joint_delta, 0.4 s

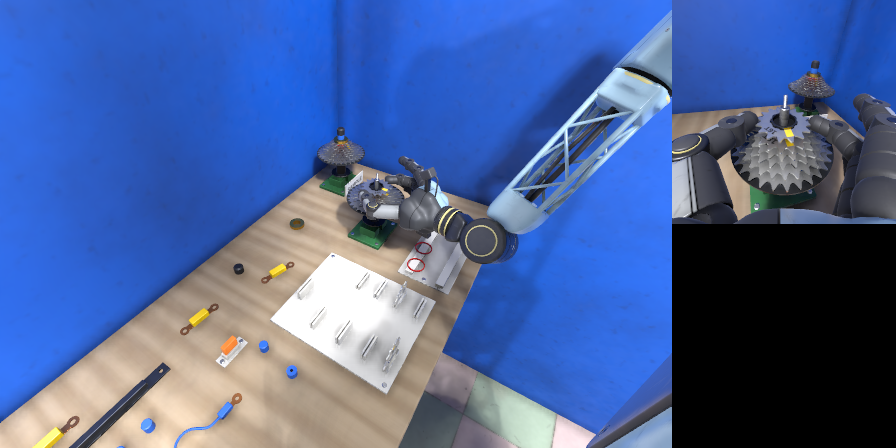R joints 58 98 25 106 -59 -74 56, 690 -139 138, 98 15 -9, 15 -99 1, 63, tips 0 -45 170, 30 94 176, 0 42 172, -30 94 176. Torso joints 857. Camera 184 282 597, 64 -39 -66, -53 -85 -1

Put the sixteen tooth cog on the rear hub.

R500502500497499500501485t500512497i500500500m500480495r500500500
